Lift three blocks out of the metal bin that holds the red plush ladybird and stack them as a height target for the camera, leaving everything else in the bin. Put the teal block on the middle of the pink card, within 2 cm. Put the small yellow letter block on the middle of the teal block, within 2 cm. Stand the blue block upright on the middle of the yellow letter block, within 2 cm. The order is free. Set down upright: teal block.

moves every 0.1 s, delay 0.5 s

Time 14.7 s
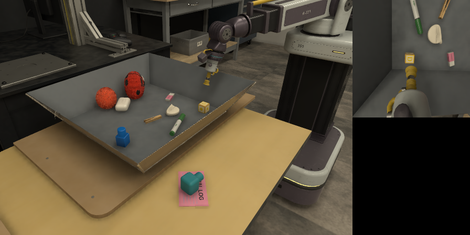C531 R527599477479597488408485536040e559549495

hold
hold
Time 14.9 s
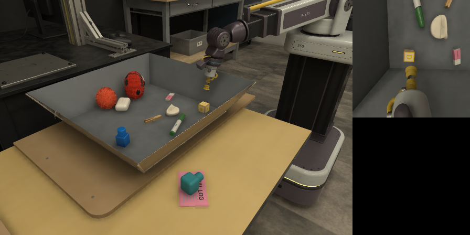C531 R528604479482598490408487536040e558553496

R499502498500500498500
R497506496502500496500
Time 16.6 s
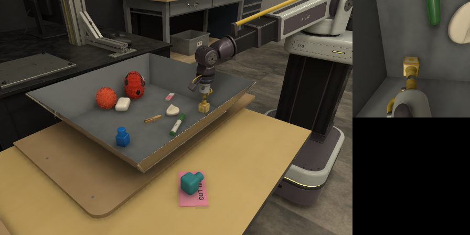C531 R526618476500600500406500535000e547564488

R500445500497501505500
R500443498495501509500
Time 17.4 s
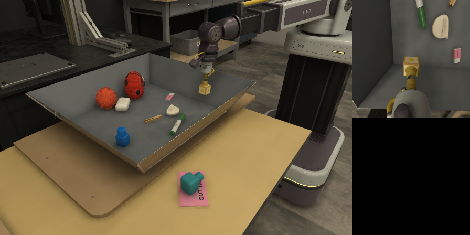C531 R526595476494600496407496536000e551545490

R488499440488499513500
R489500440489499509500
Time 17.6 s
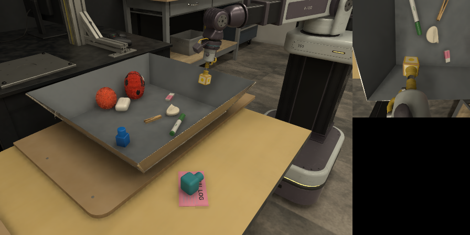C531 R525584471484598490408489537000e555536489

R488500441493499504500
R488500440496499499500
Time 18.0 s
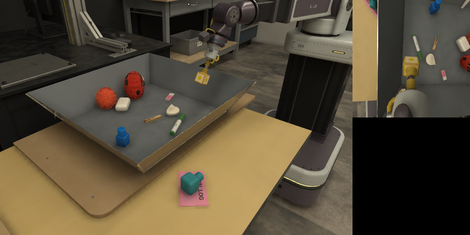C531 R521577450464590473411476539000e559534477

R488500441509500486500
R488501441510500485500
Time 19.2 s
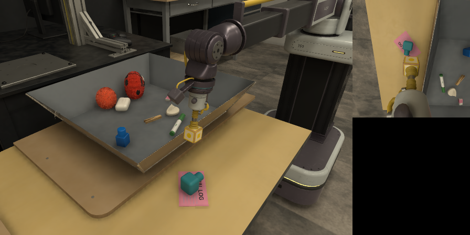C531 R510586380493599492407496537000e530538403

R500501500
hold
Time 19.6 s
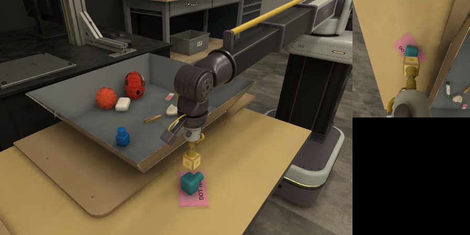C531 R510601375500600500407500536000e526551394

R499509501
R499513501
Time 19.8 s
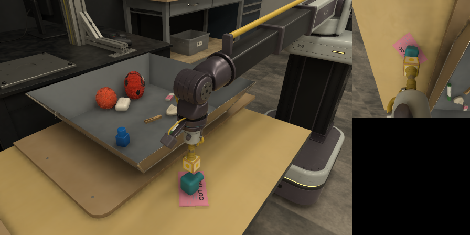C531 R510602375501600500407501536000e526552394

R500514501
R500513500
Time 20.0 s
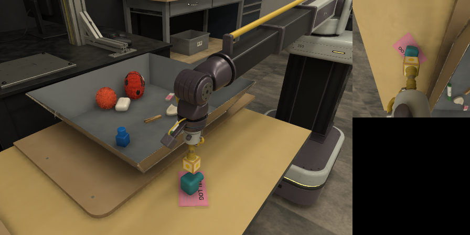C531 R510602375500600500407500536000e526552394

R500510500
R500506500
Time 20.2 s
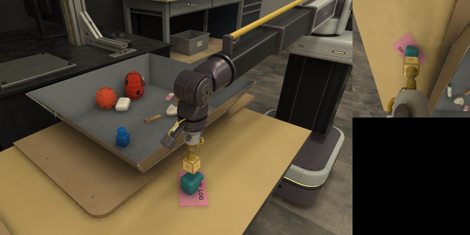C531 R509603375500600500407500536000e526553394

R500505500
hold
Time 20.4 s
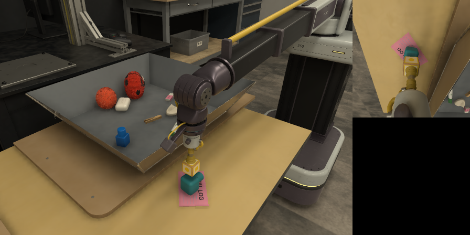C531 R509606376500600499407500536000e526555394

hold
R500501500501500500530
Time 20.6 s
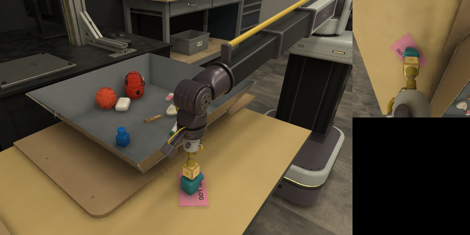C531 R509609376500600500407500536000e526558394

hold
hold
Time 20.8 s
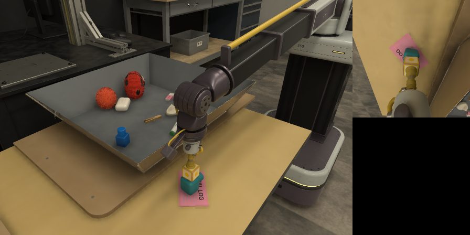C531 R509610376500600500407500536000e526559394

hold
R500499500
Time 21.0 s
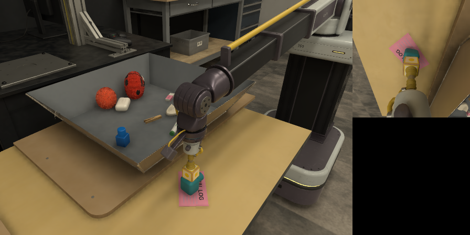C531 R509610376500600500407500536000e526559394

R500493500
R499484501
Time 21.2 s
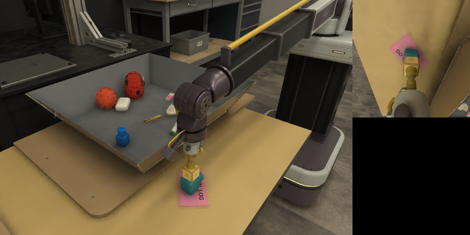C531 R509610376500600500407500536000e526559394

R497468503499501501500
R493456506497501503500
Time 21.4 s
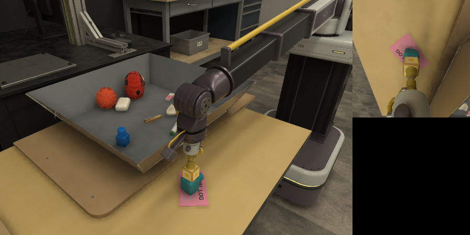C531 R509611376500600500407500536040e526559394

R488454512493500507500
R482459517489499511500
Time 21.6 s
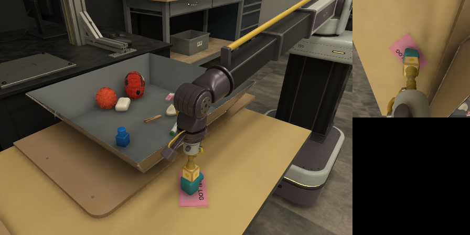C531 R509610376500600500407500536040e526559394

R477470523487499514500
R473482527486499515500
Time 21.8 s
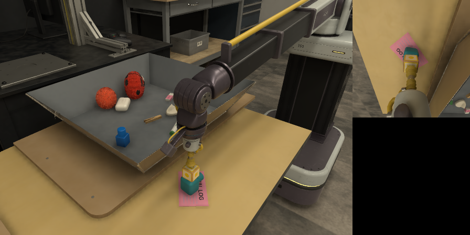C531 R509606376500600500407500536040e525557394

R471492529487499516500
R469497530487499517500
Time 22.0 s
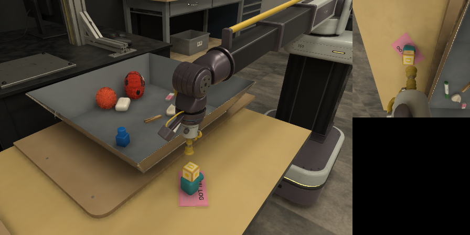C531 R507597377498600498407499536040e525549396

R469500529488499518500
R467501532490499517500
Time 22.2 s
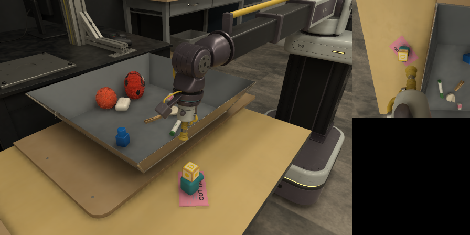C531 R503589381489599489407494536040e525542402

R463500536495499514500
R460499539500500508500
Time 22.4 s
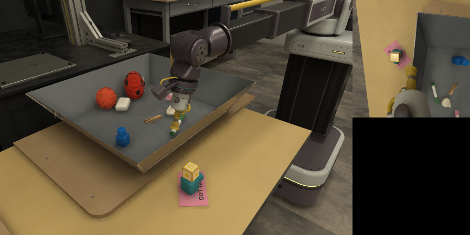C531 R497586386479596479408488536040e525539412

R461501538506500499500
R465503534511500490500
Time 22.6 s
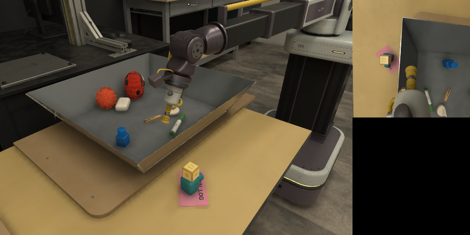C531 R491585392469590470409481537040e524541421

R469508529513501485500
R472513527513502484500
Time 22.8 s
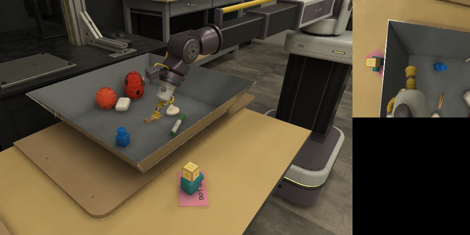C531 R486586397461585465411475538040e523544430

R477520522511503485500
R482525518509503486500
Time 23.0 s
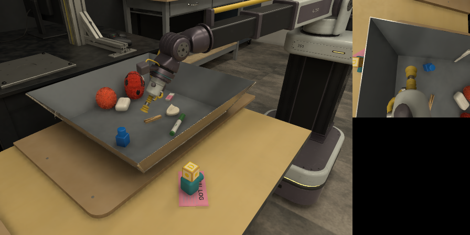C531 R475586406456582465413469538040e518545437

R488524512506502490500
R493519507504501495500
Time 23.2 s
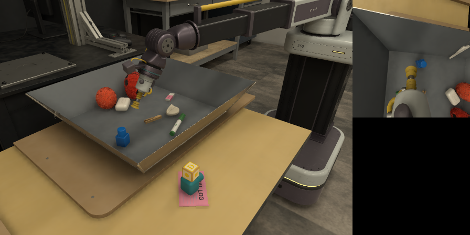C531 R468586413463589472410473535040e509543440

R497512503
R499506501
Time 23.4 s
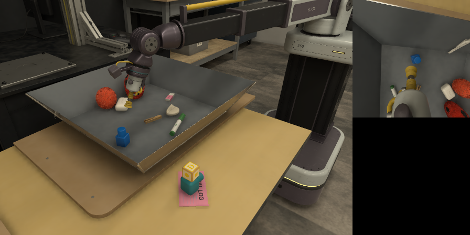C531 R462589418472594481408480534040e499543441

hold
hold
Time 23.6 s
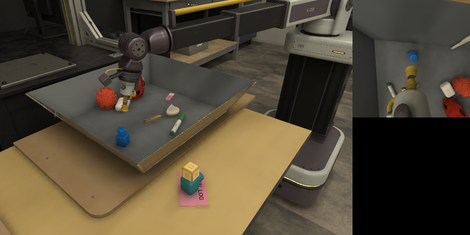C531 R459595421481597487407486535040e491546441

hold
R499503499501500498500
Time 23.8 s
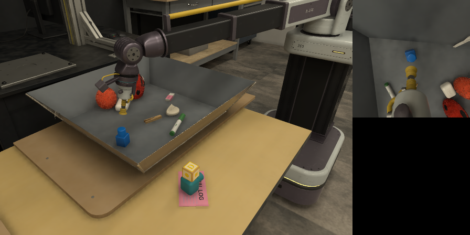C531 R458598422483598489407488535040e487549441

R497507498502500496500
R494513497504500493500
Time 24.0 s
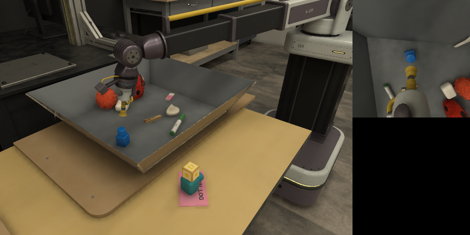C531 R458599422483598490407488535040e487550440

R494517497505501490460
R496519498505501490500
R498518499505500491500
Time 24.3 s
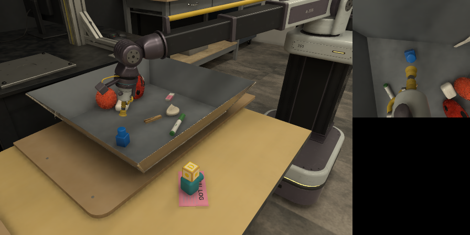C531 R458599422483598490407488535040e487550440

R500515499
R500512499502500497500
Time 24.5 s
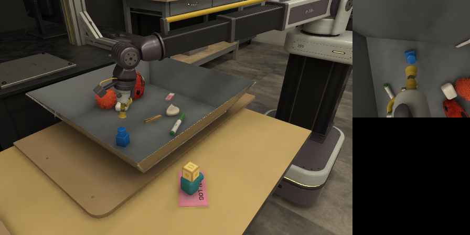C531 R457601422486599492407490535040e485551439

R500508500
R499505500
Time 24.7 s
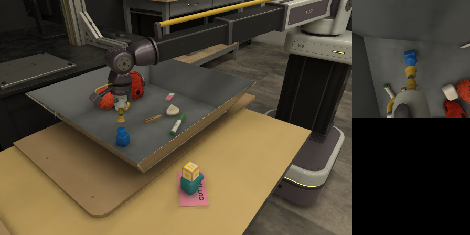C531 R456605421494600496407495535040e481554437

hold
R500501500
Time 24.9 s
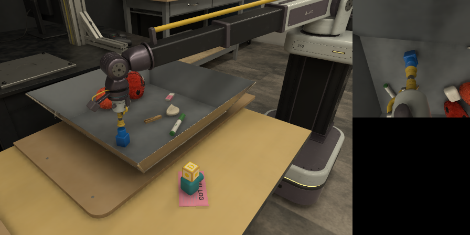C531 R455608421499600499406499535000e478557435

hold
hold
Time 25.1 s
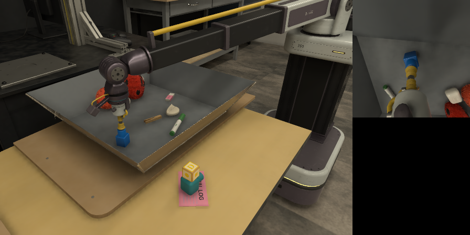C531 R455610421500600500406500535000e477559434

R500494500
R500485500
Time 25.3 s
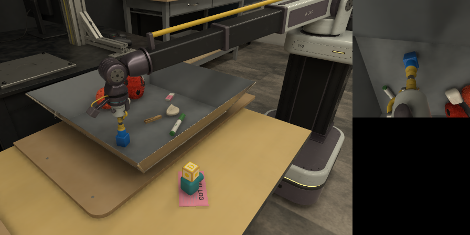C531 R455611421500600500406500535000e476560434

R500469500499500501500
R500456500498500503500
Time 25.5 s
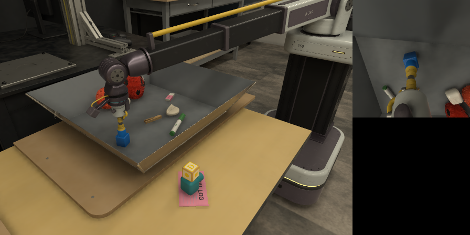C531 R455611421500600500406500535000e476560434

R500449500496501508500
R501448500493502512500
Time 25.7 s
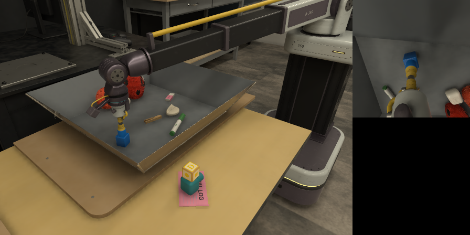C531 R455611421500600500406500535000e476560434

R504452498490503515500
R507457494489503517500
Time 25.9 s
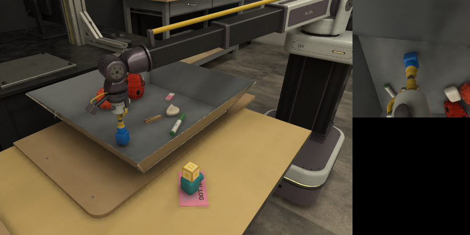C531 R455607421500600500406500535000e476558434

R513462487488502517500
R520468482488501517500
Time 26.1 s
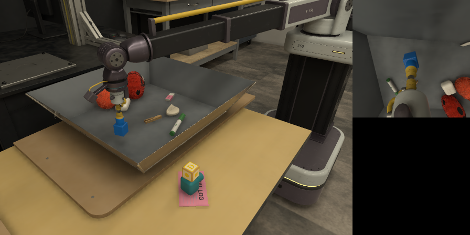C531 R455597421497600498406498535000e477550435

R526477477487501516500
R531487472487500515500
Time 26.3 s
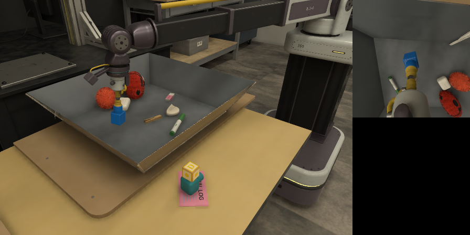C531 R455587421488599492408492537000e481541437

R537495466488499511500
R542499462491499506500
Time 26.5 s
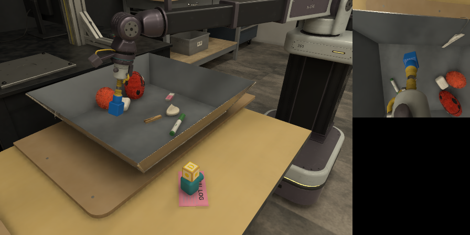C531 R457579419476596485410484540000e488534440

R544500460497499498500
R542500461503499491500
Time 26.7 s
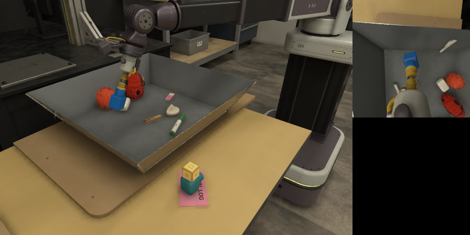C531 R462572415466591476412478543000e496530441

R538499465508499486500
R534500469510499483500
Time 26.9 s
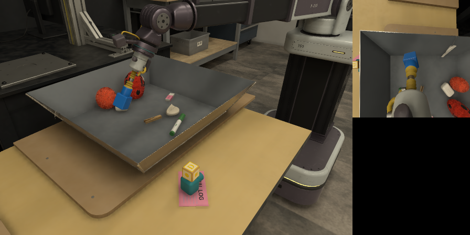C531 R469570410457585468415474545000e507530440

R533501470512499483500
R533503470513498483500
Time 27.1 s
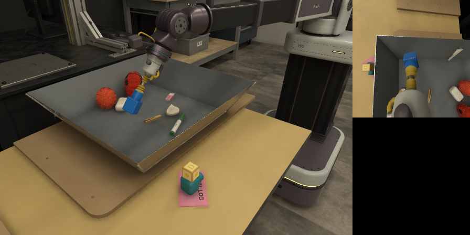C531 R475570404455582464415474546000e517531437

R531510472514498485500
R528518475514497485500
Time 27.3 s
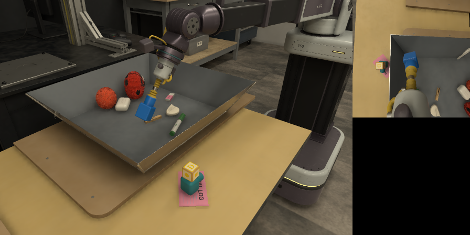C531 R486570394462586466413479544000e523530430

R522528480513497487500
R516534486510498490500
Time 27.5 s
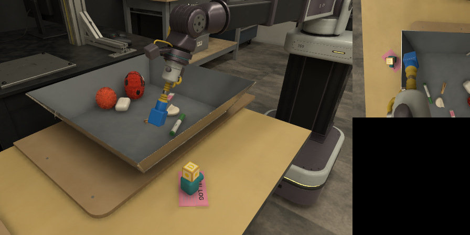C531 R494570389472592473410486542000e525527421

R509531492506499494500
R504522496503499497500
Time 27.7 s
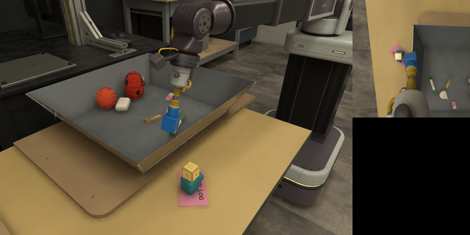C531 R501571383483597482409491540000e526526412

R500512500
R500506500
